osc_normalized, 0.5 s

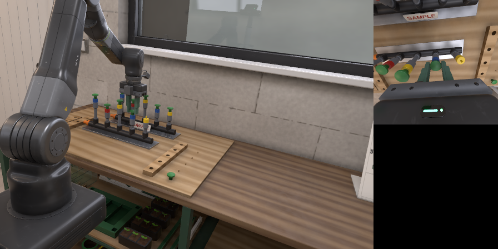R 573 73 154, 0 0 -100, -1 -100 0, 27. Base. Camera -348 -562 508, 87 36 -34, 41 -91 10

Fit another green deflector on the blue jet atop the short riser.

[-0.001, -0.002, -0.002, 0.000, 0.000, 0.000, 0.23, 0.000, 0.000, 0.000]
